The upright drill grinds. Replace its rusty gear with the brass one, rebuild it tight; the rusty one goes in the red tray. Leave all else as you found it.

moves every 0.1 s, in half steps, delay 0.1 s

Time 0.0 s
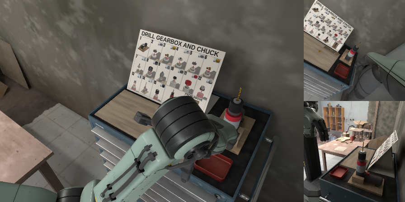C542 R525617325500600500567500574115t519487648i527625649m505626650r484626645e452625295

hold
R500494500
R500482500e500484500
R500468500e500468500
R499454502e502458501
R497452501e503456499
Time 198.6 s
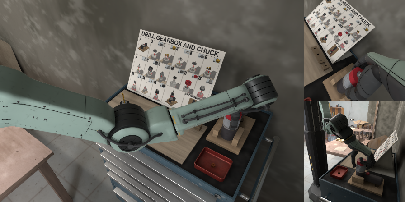C542 R566651386500600500512500599057t520518649i530594650m509594650r487549580e483601339

R500498500502466501500
R498500499500482500500t500499500i500495500m500495500
Rt500506499i500498500m500497499r500500499
R500500500500502500500t501520497i499492499m499491497r500500497
Rt502533492i499486497m499486495r500500496
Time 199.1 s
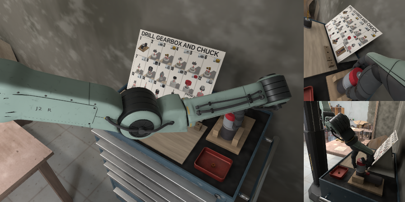C542 R566651386500600500497500600050t520521649i530589650m508589650r487549579e488594340

R500498500500502500500t502536491i499484497m499484495
R500498500500506500500i499483497m500482495r500500497
R499498502500516500500t502532492m500483495r500500497
R499498502500528500500t502530493i498486497m500485496r500500497
R500500500500544500500t503526494i498488497m499487496r500500497
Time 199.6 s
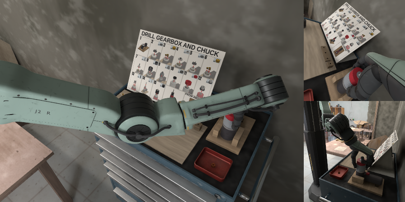C542 R566651386500600500509500600048t519522649i531588650m509589650r487549574e484600339

R500500500500554500500t503522496i498491498m499489497r500501497
R500500500500560500500t502518497i499492499m499491498r500501497
R500500500500566500500t502517497i499492499r500501497
R500500500498570499500r500501497
R499500502498572499500
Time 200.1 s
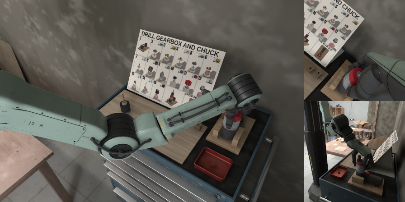C542 R566651386500600500564500577049t520522649i531589650m508589650r487550569e470616340

R499500502500572500500r500501498
R500500500500570500500
R500500500498570499500t502519497i499491498
R499500502498570499500
R499500502497572501500
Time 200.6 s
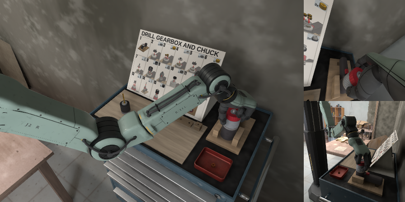C542 R566651386500600501598500519048t520522649i531589650m508589650r487551567e461623346

R500500500497572501500
R500500500497572501500t502520496m500490497
R500500500499574502500
R500500500499574502500i499490498
R499500502497574501500t502522496m500489497
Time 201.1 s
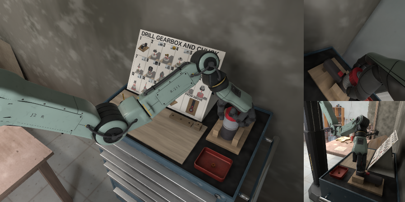C542 R566651386500600501587501451048t520522649i531589650m508589650r487551567e464616357

R499498502497570501500
R499498502499562502500
R499498502499556502500
R499498502499548502500t501511498i499495499m500494498
R500498500499540502500t501500500i500499500m500499500
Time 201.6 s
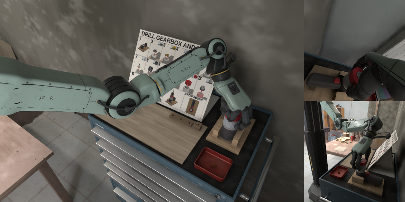C542 R566651386500600500547500412048t519522649i531589650m508589650r487551567e474599367

R498498499500526500500t500499500i500501500m500501500
R497498501500512500500
Rt501500500i500501500m500501500
Rt501499500i500501500
Rt501496500i500504500m500503500
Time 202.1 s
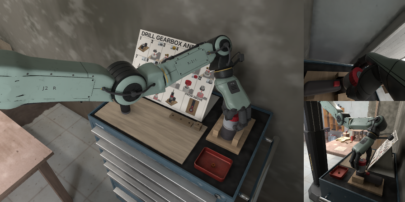C542 R566651386500600500535500406053t519519649i531591650m508592650r487551567e477593369

R500500500
R500500500500496500500t500498500
R500500500500486500500r500498505
R500502500500472500500t500501500r500497507
R498502499500458500500r500497508
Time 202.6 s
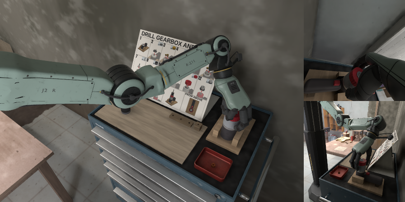C542 R566651386500600500546500411059t520517649i531594650m508594650r487549571e474599368

R498500499500448500500t500501500r500499507
R498500499500444500500t500501500r500500505
R501500498500436500500r500501504
R500502500500428500500
R498500499500426500500
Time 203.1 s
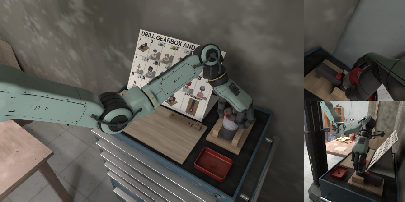C542 R566651386500600499587500451058t520518649i531594650m508594650r487548579e464616358

R498500499503426499500
R500500500503426499500
R500502500502428501500
R502500501502428501500
R503502499502428501500
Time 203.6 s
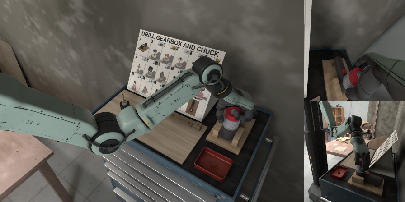C542 R566651386500600499598500520058t520518649i531594650m508594650r487549580e462622347

R501500498503430499500
R500500500503430499500
R500500500502428501500
R500500500502428504500
R500500500502430504500
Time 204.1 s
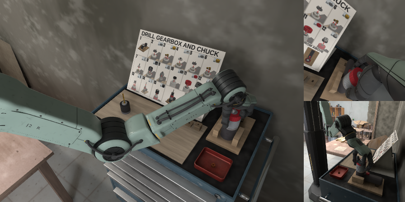C542 R566651386501600499563500578058t520518649i531594650m508594650r487549580e470617340

R500500500502432501500
R500498500502438501500
R500498500501442503500
R500498500501448503500t500503500i499497500m500496500
R500498500501458503500t500505500i499495500m500494500
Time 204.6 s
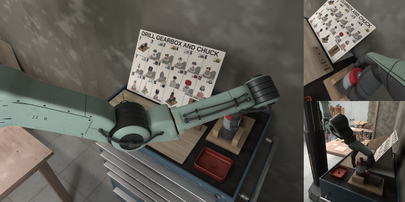C542 R566651386500600500510500600057t520518649i531594650m508594650r487549580e484600339

R500500500500470500500i500495500
Rt499500500i500495500m500496500
Rt499510498m500495498r500500499
R498498499500502500500t501523495i499490498m500489496r500500496
R498500499500504500500t502536490i498485496m499483494
